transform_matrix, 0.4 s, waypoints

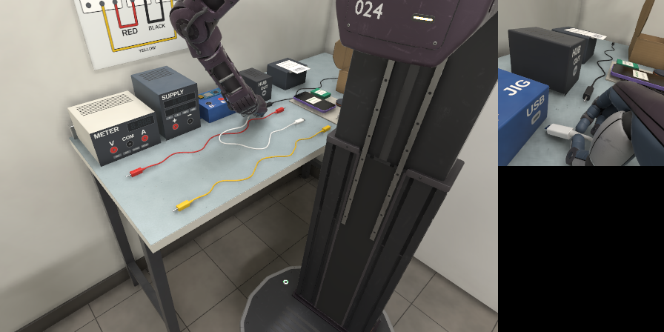R -195 -486 797, -19 -51 -84, -98 13 14, 0, tips 14 30 91, 16 45 92, 6 36 60, -8 34 54, -18 33 49. Base. Camera 528 128 1322, -60 -50 -62, -65 76 2
matrix: -0.040 -0.981 -0.192 -0.195 -0.852 0.134 -0.506 -0.486 0.522 0.144 -0.841 0.797; gripper: 0.000; thumb: 0.014 0.030 0.091; index: 0.016 0.045 0.092; middle: 0.006 0.036 0.060; ring: -0.008 0.034 0.054; little: -0.018 0.033 0.049
base: 0.000 0.000 0.000

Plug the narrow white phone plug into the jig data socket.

matrix: 0.090 -0.958 -0.271 -0.197 -0.824 0.081 -0.560 -0.488 0.559 0.274 -0.783 0.798; thumb: 0.014 0.031 0.090; index: 0.016 0.044 0.092; middle: 0.005 0.036 0.060; little: -0.018 0.034 0.048
